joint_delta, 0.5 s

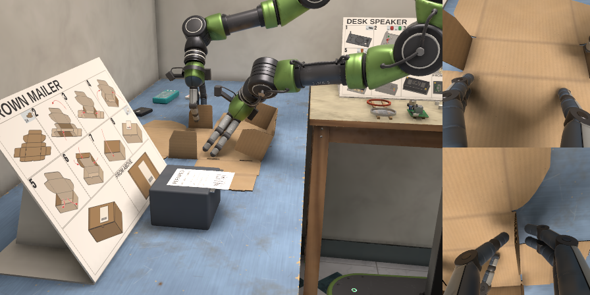R joints -3 37 40 41 -78 87, 648 -115 845, -5 0 -100, -4 -100 0, 25, tips 0 -20 145, 12 22 146, -12 21 146. L joints -19 4 77 41 -46 72, 579 21 817, 58 0 -81, -5 -100 -3, 126, tips 0 78 144, 12 -75 146, -12 -80 143. Torso joints 722. Base. Camera 431 1221 1252, 10 -93 -35, -99 -11 -1

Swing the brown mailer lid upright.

R500505490501502498486t500508500i500493500m500493500 L498506474497509495498t500497501i500500501m500505502 T499 B500500500
